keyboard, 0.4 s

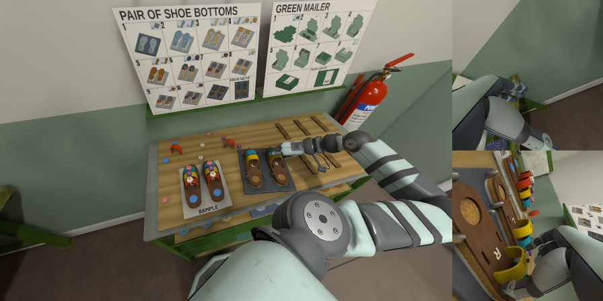R 220 503 404, -28 87 39, -96 -28 -7, 38, tips 12 5 105, 12 73 105, 5 37 60, -8 34 53. L -530 348 -15, 0 100 0, 66 0 -75, 81, tips 13 10 103, 18 -89 104, 3 -89 105, -11 -90 102. Base. Head -41 49. Camera 1454, 0 76 65, 100 0 0

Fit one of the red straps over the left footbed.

R> a39 r40 w2 k1 e1 l1 x7 thumb 0 2 0 index 1 -2 0 middle 0 -1 2 ring -1 0 0 L> s1
